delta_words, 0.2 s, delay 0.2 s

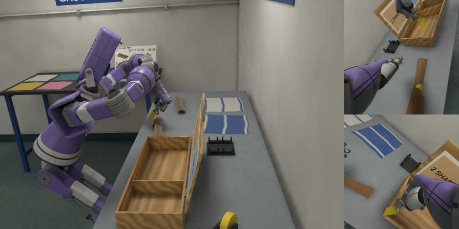R -112 555 1450, -42 91 2, 90 42 -5, 0, tips 7 54 120, 20 33 118, 6 47 63, -10 43 55. L -140 585 1741, -15 98 14, -71 -21 67, 30, tips 55 -104 74, 27 -143 97, 5 -153 102, -18 -145 97. Base. Camera 1628, -2 37 93, 100 6 0

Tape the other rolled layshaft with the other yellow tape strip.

R near 1t511521490i503486490m500498500 L near 1t500500500i500500500m500500500 B492574503
